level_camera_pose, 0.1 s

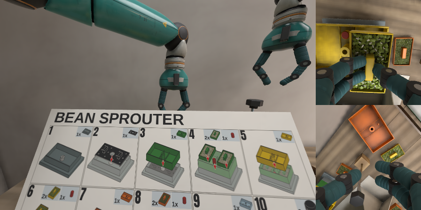R 361 -11 331, 0 100 -1, 67 -1 -74, 18, tips 0 -18 145, 12 17 146, -12 17 146. L 49 105 336, -1 100 0, 100 1 4, 7, tips 0 14 146, 12 -10 147, -12 -10 146. Base. Camera 312, 0 20 98, 100 0 0
R590497333500600499567499426018t500500500i500500500m500500500 L512526334499600500600501504007t500500500i500500500m500500500 B500500500

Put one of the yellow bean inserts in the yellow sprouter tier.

L512529334499600500600501504000t500486494i500513495m500512495
